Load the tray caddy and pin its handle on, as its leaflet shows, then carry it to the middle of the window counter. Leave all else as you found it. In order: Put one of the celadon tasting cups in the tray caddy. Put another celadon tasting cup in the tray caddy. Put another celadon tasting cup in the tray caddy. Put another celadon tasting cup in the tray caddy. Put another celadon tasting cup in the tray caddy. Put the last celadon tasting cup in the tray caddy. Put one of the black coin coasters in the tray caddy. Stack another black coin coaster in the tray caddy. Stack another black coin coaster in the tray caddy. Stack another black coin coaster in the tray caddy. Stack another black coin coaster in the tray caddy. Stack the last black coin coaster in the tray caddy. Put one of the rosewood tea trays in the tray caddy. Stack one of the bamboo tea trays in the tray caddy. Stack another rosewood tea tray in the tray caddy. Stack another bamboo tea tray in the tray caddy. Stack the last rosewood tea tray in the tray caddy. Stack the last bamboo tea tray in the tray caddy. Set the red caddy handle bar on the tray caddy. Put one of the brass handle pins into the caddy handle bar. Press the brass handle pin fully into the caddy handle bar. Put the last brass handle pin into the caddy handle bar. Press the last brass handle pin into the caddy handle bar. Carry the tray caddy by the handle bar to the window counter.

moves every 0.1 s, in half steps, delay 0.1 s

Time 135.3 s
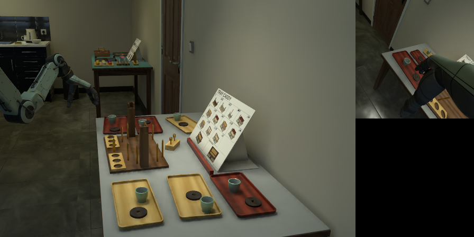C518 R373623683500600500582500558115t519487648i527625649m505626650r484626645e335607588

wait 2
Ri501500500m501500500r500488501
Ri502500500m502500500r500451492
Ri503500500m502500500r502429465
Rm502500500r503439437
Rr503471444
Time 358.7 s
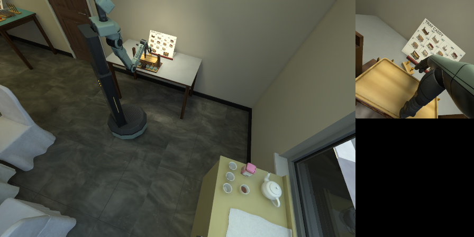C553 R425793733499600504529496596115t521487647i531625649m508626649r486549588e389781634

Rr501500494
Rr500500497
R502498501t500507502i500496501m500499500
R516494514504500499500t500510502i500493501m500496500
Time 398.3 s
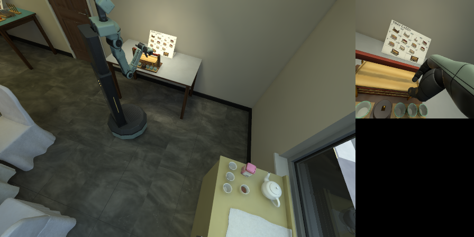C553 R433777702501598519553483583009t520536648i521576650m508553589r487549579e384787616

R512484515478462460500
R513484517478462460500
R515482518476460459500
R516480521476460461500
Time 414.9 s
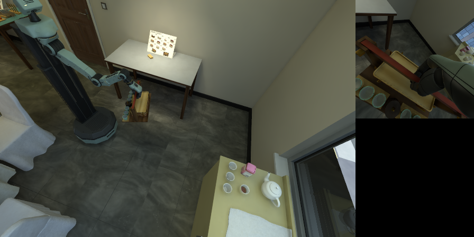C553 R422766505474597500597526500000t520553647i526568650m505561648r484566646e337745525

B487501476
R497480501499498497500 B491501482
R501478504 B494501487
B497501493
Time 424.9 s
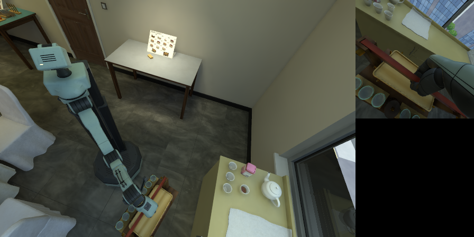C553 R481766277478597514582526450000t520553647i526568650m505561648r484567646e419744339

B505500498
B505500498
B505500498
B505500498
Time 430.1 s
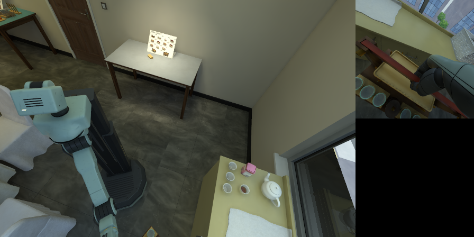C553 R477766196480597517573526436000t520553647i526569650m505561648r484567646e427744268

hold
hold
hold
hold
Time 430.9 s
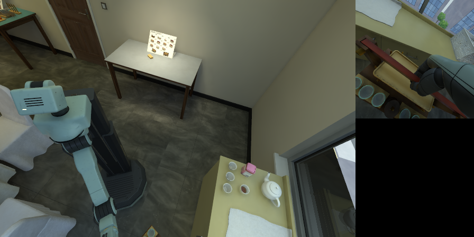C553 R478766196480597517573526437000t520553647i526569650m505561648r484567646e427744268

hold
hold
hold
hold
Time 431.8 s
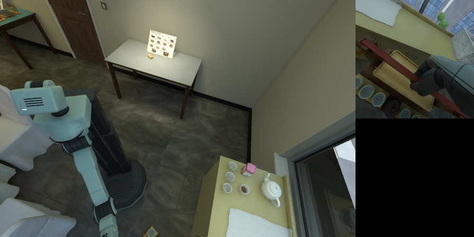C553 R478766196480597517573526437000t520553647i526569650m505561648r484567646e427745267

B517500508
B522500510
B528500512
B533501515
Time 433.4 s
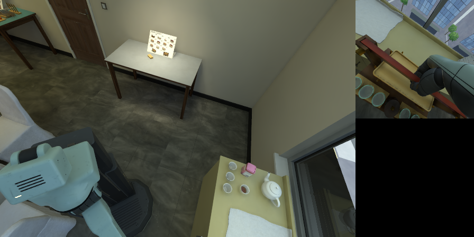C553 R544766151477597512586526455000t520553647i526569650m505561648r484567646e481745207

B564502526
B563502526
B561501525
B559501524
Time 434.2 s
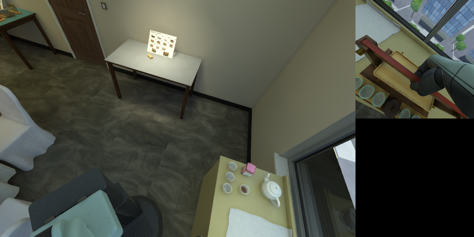C553 R594767129475597508592526469000t520553647i526569650m505561648r484567646e522745175

B543501518
R495476502 B539501516
B534501514
B529501512
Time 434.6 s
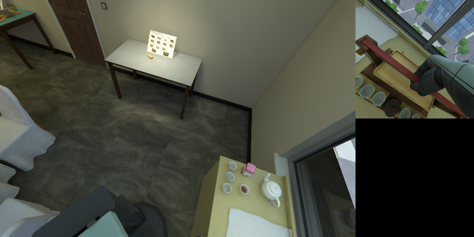C553 R613767123475597507593526475000t520553647i526569650m505561648r484567646e537744165

B524501509
B519500507
B514500505
B508500504
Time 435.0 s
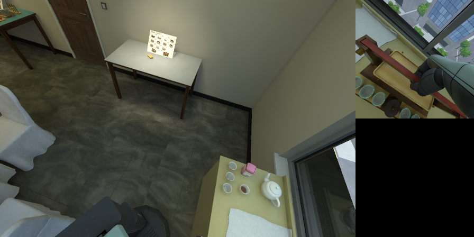C553 R622767120475597506594526477000t520553647i526569650m505561648r484567646e544744161

hold
hold
hold
hold
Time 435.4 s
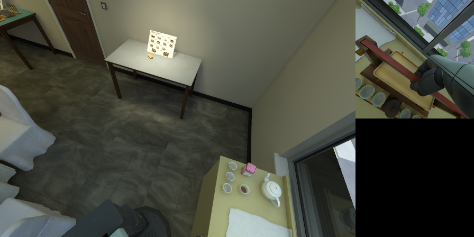C553 R623766120475597506594526477000t520553647i526569650m505561648r484567646e545745161

hold
hold
hold
hold
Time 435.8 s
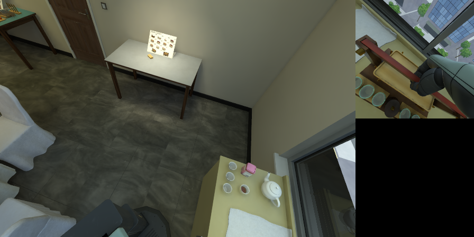C553 R623766120475597506594526478000t520553647i526569650m505561648r484567646e545744161

hold
R497480503
hold
hold
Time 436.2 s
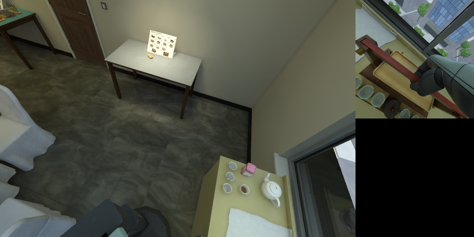C553 R623767121475597506594526478000t520553647i526569650m505561648r484567646e545745161

hold
hold
hold
hold
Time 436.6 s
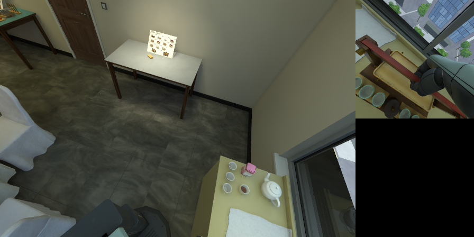C553 R623766121475597506594526478000t520553647i526569650m505561648r484567646e545745161

hold
hold
hold
hold
R488500491499504497500
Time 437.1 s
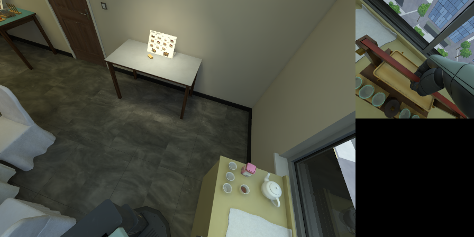C553 R623767121475597506594526478000t520553647i526569650m505561648r484567646e545745161

R480522480499508497500
R480528480498508499500
R486518486496506499500
R493510495
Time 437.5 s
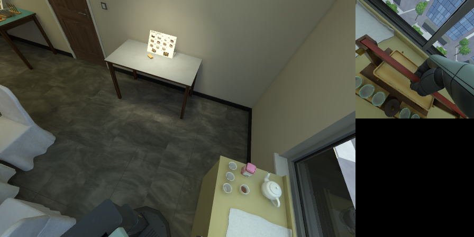C553 R620775117475596508593526473000t520553647i526569650m505561648r484567646e541749161

R497506503
R503502503
R506498500
R510494497
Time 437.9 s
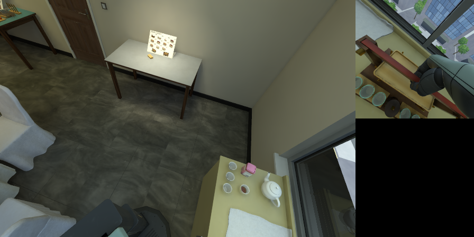C553 R621781116475597507593526473000t520553647i526569650m505561648r484567646e540750161

R508494496
R509494499
R509496499
R510500497
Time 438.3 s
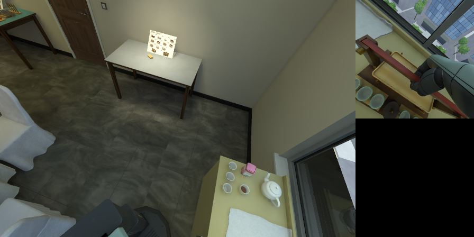C553 R623783115475596507593526473000t520553647i526569650m505561648r484567646e541749161

R507500498
R502494501
hold
hold
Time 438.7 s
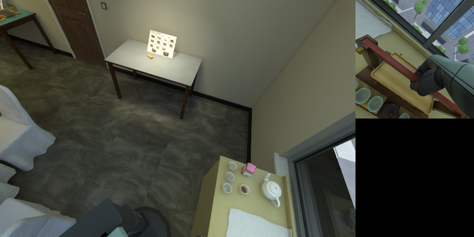C553 R625785115475597507593526473000t520553647i526569650m505561648r484567646e542748161

R497508501500502500500t501514494i500490496m500497498r500497499
Rt500501500i500500501m500499500r500500501
Rt500499500i500501500m500501500r500501500
Ri500501500m500501500r500502500
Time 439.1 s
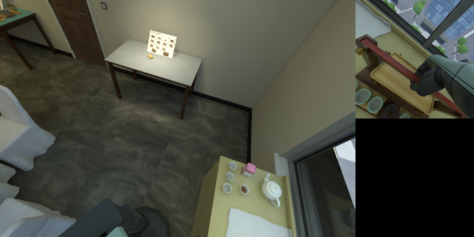C553 R625785115476597508593525472000t520552647i526570651m505561648r484567646e542748161

Rt500500499i500500499m500502500
Rt500500499i500501500m500502500r500502500
Rt500495500i500505500m500506500r500505500
Rt500488501i500509500m500511501r500508500
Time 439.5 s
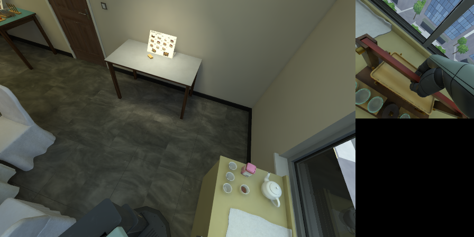C553 R625786115476597507592526472000t520551647i526571650m505563648r484569646e542748161

Rt499485502i501511500m500515502r500510500
Rt499484502i501511500m500515502r500510500
Rt499486501i501510500m500513501r500511500
Rt500489500m500509500r500509500
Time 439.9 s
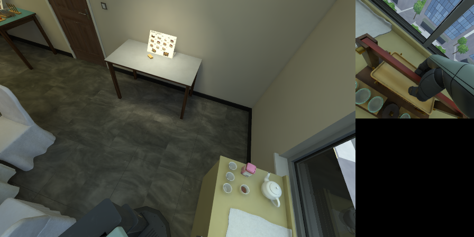C553 R625786115475597507592526472028t519534649i527584650m505579650r484580646e542748161

Ri500503500
Ri500499500
hold
hold
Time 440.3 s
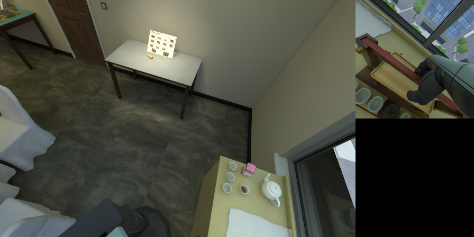C553 R625786115475597507592526472041t519526648i527587650m505586650r484588646e542748161

R503484499
R510460497
R514442497
R514436497
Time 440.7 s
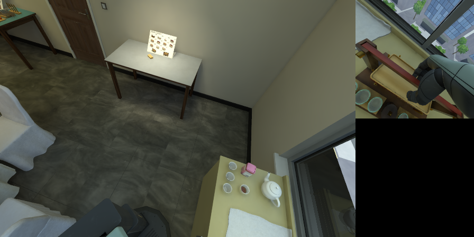C553 R627778114475597507592526472041t519526648i527587650m505586650r484588646e544744160

R508430503499498496500
R498422512496500488500
R487416519494500483500
R480412525494500481500
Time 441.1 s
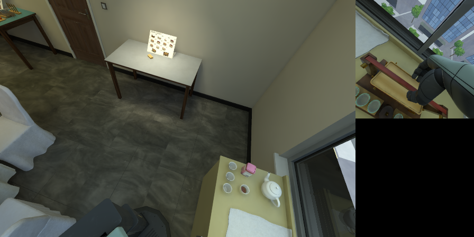C553 R627761116484599504594517471041t519526648i527587650m505586650r484588646e545744159

R481420523495500483500
R485440518497500486500
R491462512499500491500
hold
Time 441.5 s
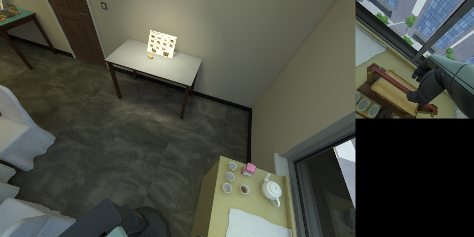C553 R624747120495600501596505471041t519526648i527587650m505586650r484588646e543746160

R500498500
hold
hold
hold
hold
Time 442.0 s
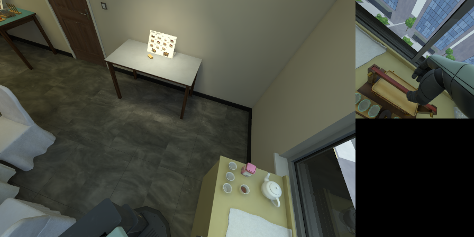C553 R624747120495600501596505471041t519526648i527587650m505586650r484588646e543746160

R503502499
R504504499
hold
hold
hold
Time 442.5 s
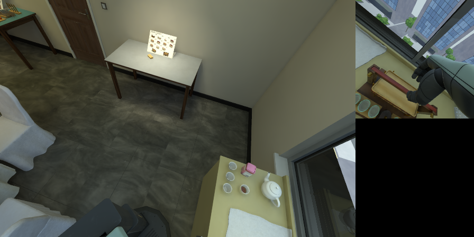C553 R624748120495600501596505471041t519526648i527587650m505586650r484588646e544746160

hold
hold
hold
hold
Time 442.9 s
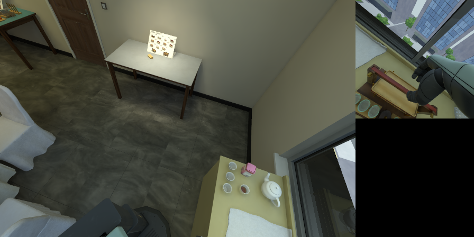C553 R624748120495600501596505471041t519526648i527587650m505586650r484588646e544746160

hold
hold
hold
hold
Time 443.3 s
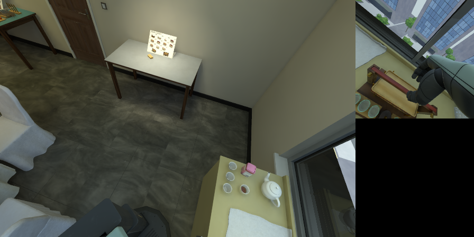C553 R624748120495600501596505471041t519526648i527587650m505586650r484588646e544746160

done
